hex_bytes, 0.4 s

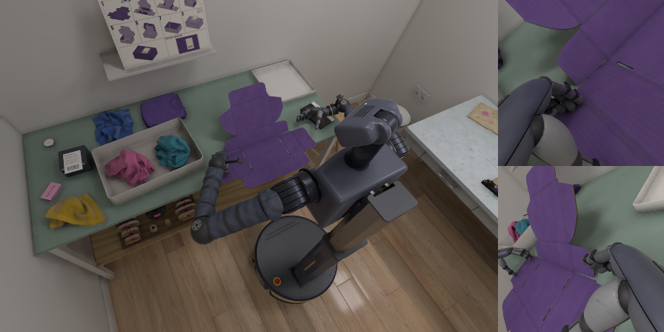R 387 1115 981, -57 28 -77, -77 11 62, 96, tips 15 -12 123, 21 104 125, 4 106 125, -12 107 122, -28 104 102. L -45 1184 734, 15 99 5, 12 3 -99, 82, tips 16 4 124, 21 -94 126, 4 -91 124, -13 -96 122, -28 -96 106. Base. Camera 2001, 5 85 53, 100 -6 0

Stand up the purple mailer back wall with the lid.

899BE87BC7BAA568F60098008008008008008008008008008008008008008008008008008008008008002AD800800800800800800800800800800800800800800800800800800
